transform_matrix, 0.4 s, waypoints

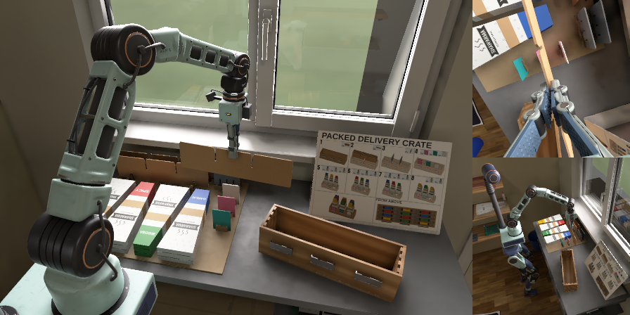R 559 -178 260, 0 1 -100, 99 -11 -1, 2. Base. Camera -342 -384 846, 82 18 -55, 21 -98 -1
matrix: 0.108 0.994 -0.004 0.559 0.994 -0.108 0.012 -0.178 0.012 -0.005 -1.000 0.260; gripper: 0.002
base: 0.000 0.000 0.000

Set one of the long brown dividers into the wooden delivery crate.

matrix: 0.173 0.985 -0.001 0.509 0.985 -0.173 0.021 -0.313 0.020 -0.005 -1.000 0.272; gripper: 0.000
